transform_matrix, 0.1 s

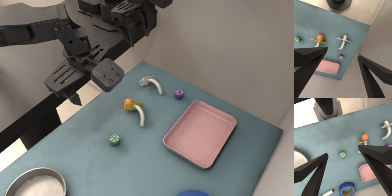R 375 -8 965, -1 15 -99, 7 99 15, 66. L 359 219 987, 20 -3 -98, 4 100 -3, 66. Camera 716 -282 1391, -38 57 -73, 83 56 1
right matrix: -0.997 0.073 -0.007 0.375 0.072 0.986 0.148 -0.008 0.018 0.147 -0.989 0.965; gripper: 0.066
left matrix: -0.980 0.036 0.197 0.359 0.030 0.999 -0.033 0.219 -0.198 -0.026 -0.980 0.987; gripper: 0.066

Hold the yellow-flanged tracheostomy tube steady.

right matrix: -0.994 0.111 -0.005 0.390 0.106 0.960 0.260 0.011 0.033 0.258 -0.966 0.951
left matrix: -0.950 0.060 0.306 0.356 0.036 0.996 -0.082 0.196 -0.310 -0.067 -0.948 0.971
